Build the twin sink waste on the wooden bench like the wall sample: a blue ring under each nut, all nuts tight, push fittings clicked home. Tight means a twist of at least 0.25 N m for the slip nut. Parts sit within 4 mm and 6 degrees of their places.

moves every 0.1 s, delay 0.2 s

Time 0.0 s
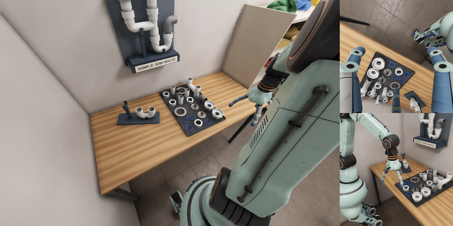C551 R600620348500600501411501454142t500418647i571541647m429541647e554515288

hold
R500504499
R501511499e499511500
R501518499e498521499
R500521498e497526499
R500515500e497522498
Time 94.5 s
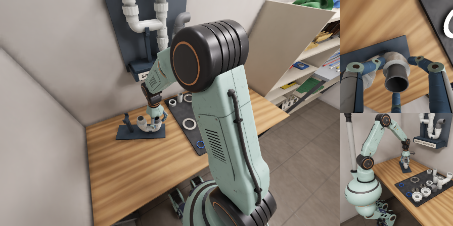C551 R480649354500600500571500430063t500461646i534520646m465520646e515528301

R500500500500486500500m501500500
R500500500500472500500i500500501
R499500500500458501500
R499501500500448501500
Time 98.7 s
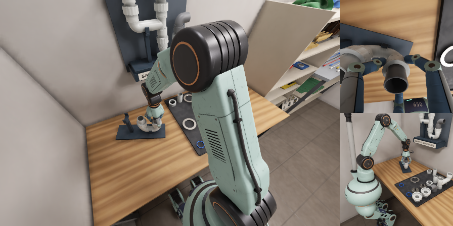C551 R480650354499600500597500477052t500466646i531510646m475524646e514528302

Rt500497500i503501500m498502500
Rt500495500i504503500m496502500
Rt500493500i506508500m492500500
Rt500495500i503509500m491496500
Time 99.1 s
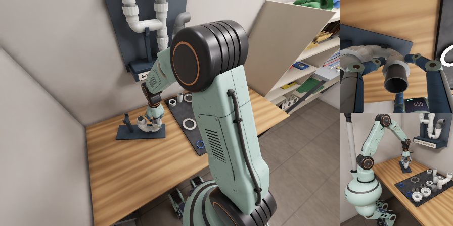C551 R479649354499600500597500475058t500463646i534510646m473527646e515528301

Rm493495500
R500499499i499504500m496496500
R500494499m499497500
R500486500
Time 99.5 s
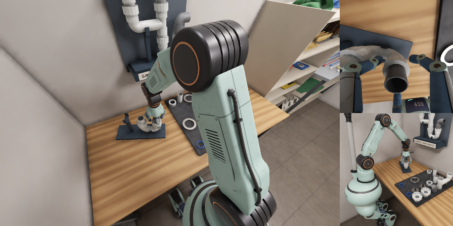C551 R479649354500600500597500475068t500458646i537519646m464523646e515528301

R500475500i500501500m500499500
R500468500
R500472500
R500481501
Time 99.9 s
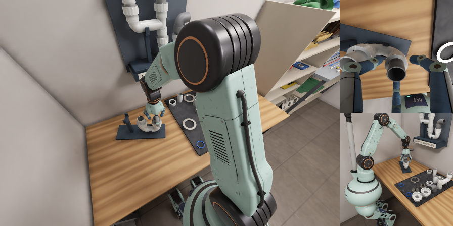C551 R479640354499600500597501475068t500458646i536520646m464521646e517524297

R500491501
hold
hold
R500493500t500504500i496498500m503498500
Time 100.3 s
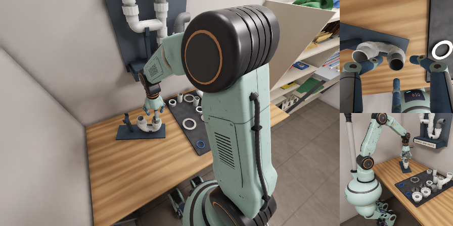C551 R480634354499600500597500475068t500458646i536521646m464521646e519522295

R503484502500501500500t500509499i489494498m511493498
R511474507500503500500t500503500i497499500m503498500
R521469514500505500500t500512497i485492496m515491496
R531475521500508500500t500498501i503502501m497502501
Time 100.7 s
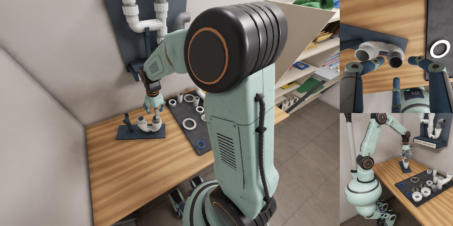C551 R482628355499600500596500473054t500464646i530517645m470517645e521520293

R540485526500511500500
R544496529500513499500
R545503529500513499500i504502501
R544508530500513499500
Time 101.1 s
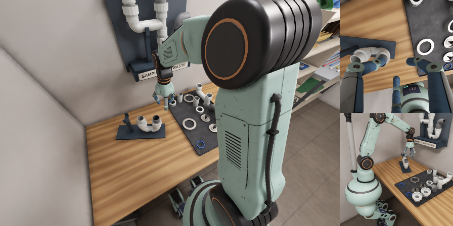C551 R498621365499600500591501459057t500463646i531518646m469518646e527519294

R544511529500512499500
R544514528500512499500
R543515528501513500500
R543516529501513500500
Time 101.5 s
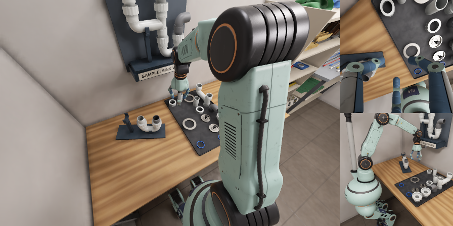C551 R517625378500600499582500442059t500462647i533519646m468519646e531524302

R543516528501513499500
R542516528500513499500
R542516528500513499500
R543517528501513499500
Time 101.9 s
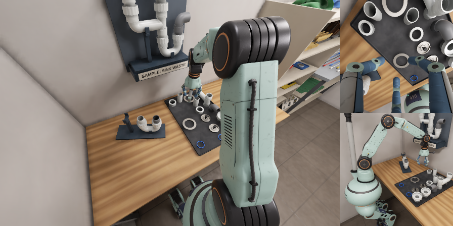C551 R536632390500600499568500427059t500462647i533519646m468519646e537531313

R543517528501513500500
R543515528501512500500
R543513528501512499500
R542511528501510499500
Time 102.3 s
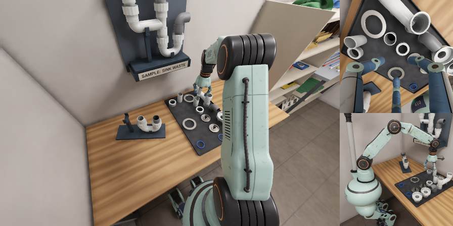C551 R555639402499600500553500415059t500462647i533519646m468519646e545541324

R539509525500507500500
R529506519
R519503512
R509500505501500499500
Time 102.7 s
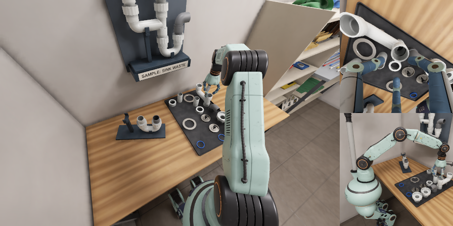C551 R571643412499600499543500410059t500462647i533519646m468519646e554553333

hold
hold
hold
hold
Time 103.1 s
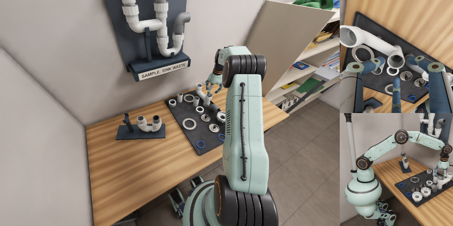C551 R574643414500600500543500410059t500462647i533519646m468519646e555555333

R499505501
R499512501
R499519501
R499522501
R500519500
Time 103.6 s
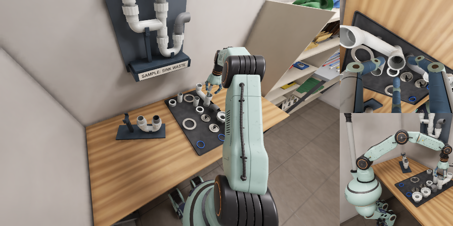C551 R574646414500600500543500410059t500462647i533519646m468519646e555557334

R500512500
R500506500
hold
hold
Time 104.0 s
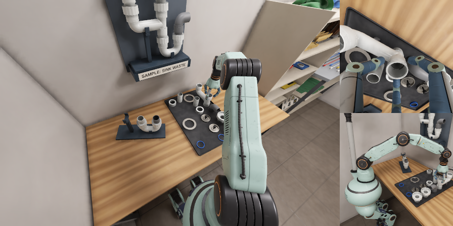C551 R574653414500600500543500410059t500462647i533519646m468519646e555559336

hold
Rt500505500i496498500m504498500
hold
Rt500505500i496498500m504497500
Rt500505500i496498500m504497500
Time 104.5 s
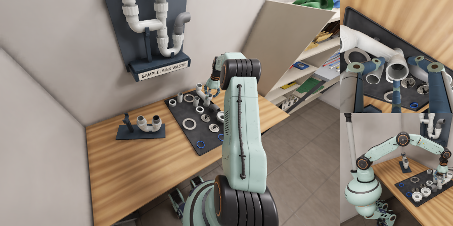C551 R574653414500600500543500410054t500466647i530517646m470518646e555559336

Rt500505500i496498500m504498500
Rt500505500i496498500m504498500
Rt500501500i499499500m501499500
Rt500514495i483490493m518490493
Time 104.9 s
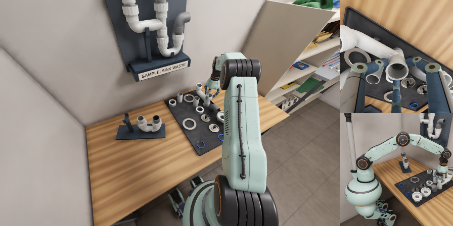C551 R574653414500600500543500410045t500471647i527515647m474515647e555559336

Rt500527487i467481481m533481481
Rt500535480i459476470m541476469
R500497500
R500492500t500533481m539477471
R500485500
R500480500
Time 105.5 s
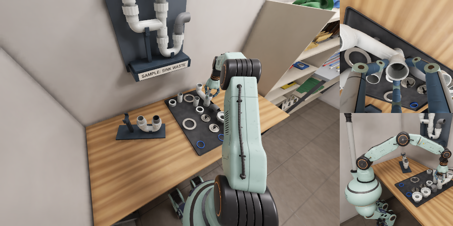C551 R574652414500600500543500410041t500473646i526515646m475515645e555559335

R500474500
R500469500
R496469497
R487471492500499500500
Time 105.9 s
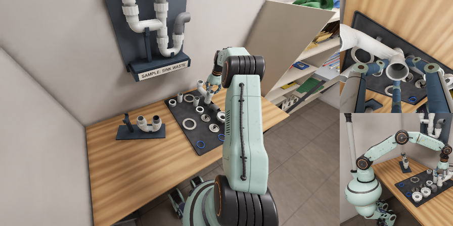C551 R574641414500600500543500410041t500473646i526515646m475515645e555555333

R476472486500497500500
R466471480500494500500
R461471476500491500500
R459471475500489501500
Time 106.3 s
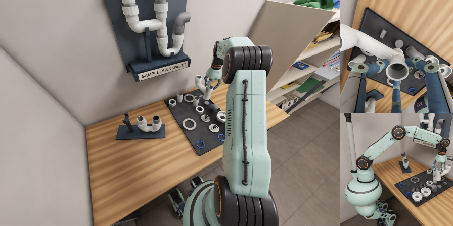C551 R564629408500600500548500412041t500473646i526515646m475515645e549543326

R459472475499487501500
R458472474499486500500
R458473474500486500500
R458474474500486501500
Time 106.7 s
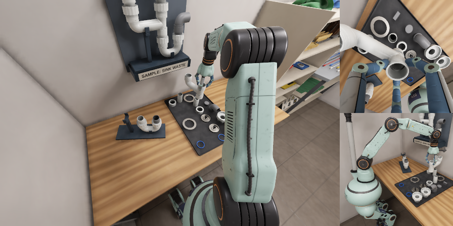C551 R546616398500600500563500423041t500473646i526515646m475515645e541531314

R457475474499486501500
R458476475499487500500
R457477474499487500500
R456477473500486501500
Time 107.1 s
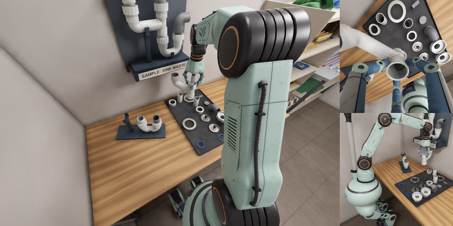C551 R527606386501600500578500437041t500473646i526515646m475515645e535523303

R456478473500486501500
R457480473499486501500
R456482473499486501500
R454482473500486501500
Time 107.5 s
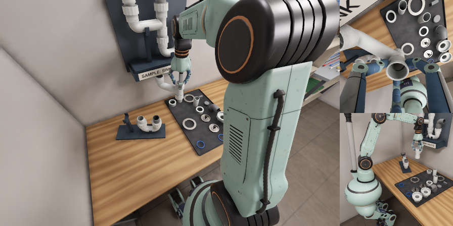C551 R508597375501600500589499455041t500473646i526515646m475514645e531518293

R453483472501486501500m539480474
R453485471501486502500
R453490472500486503500
R454500471500487502500
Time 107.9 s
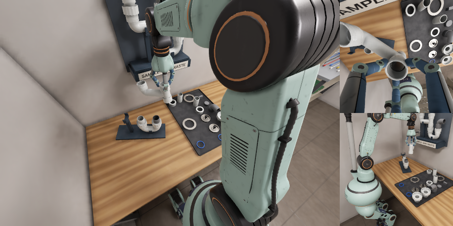C551 R487590363502600500597499475041t500472646i526515646m476514645e527516287

R455510472500487501500
R457520474499487501500
R465531479499489501500
R476540485500492501500
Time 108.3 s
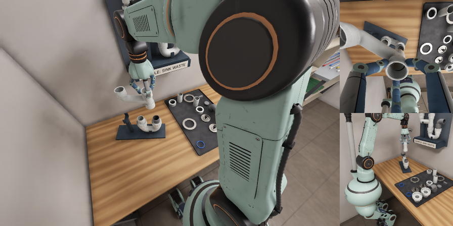C551 R468593351501600500600499495041t500473646i526516646m475514645e522517285

R487540491500495501500
R495529497i461475471
R499516499
R500507500
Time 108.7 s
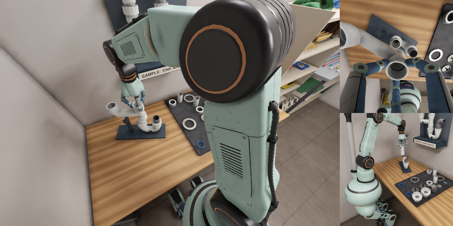C551 R460609346500600500600500503041t500473646i526516646m475514645e517519287

hold
hold
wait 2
R497499504500499500500
R493500509500498500500
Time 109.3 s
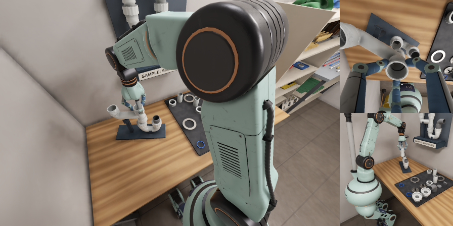C551 R460611346500600500600500503041t500473646i526515646m476514645e517520288

R491502512500497500500
R490503513500496500500
R492504509i461474471m539480474
R496507505500499501500
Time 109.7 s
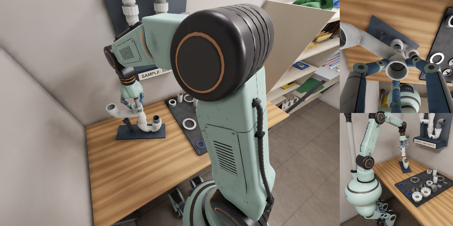C551 R457611350500600500600500507041t500473646i526515646m476514645e513523292

R498508502
R500509501
R500511500
R500512500
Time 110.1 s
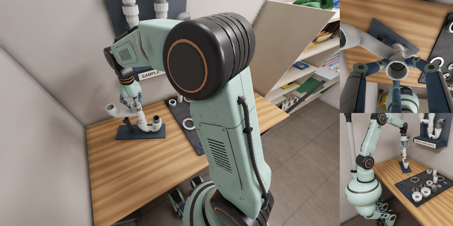C551 R456614353500600500600500509041t500473646i526515646m476514645e512524293

R500511500
R500509500
hold
R501502500
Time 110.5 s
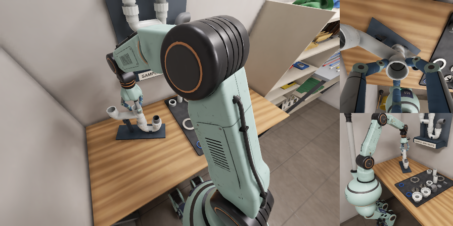C551 R456619353500600500600500509041t500473646i527515646m476515645e511525294

hold
R500500500
hold
hold
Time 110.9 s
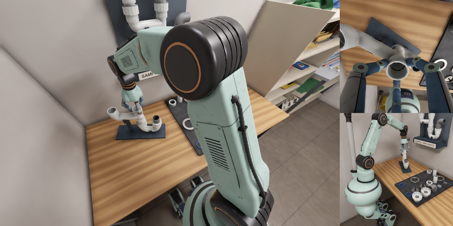C551 R456620353499600500600501508041t500473646i527515646m476515645e511525294

R500500500500501499500
R500500500500502499500
R500500500500502500500
hold
hold
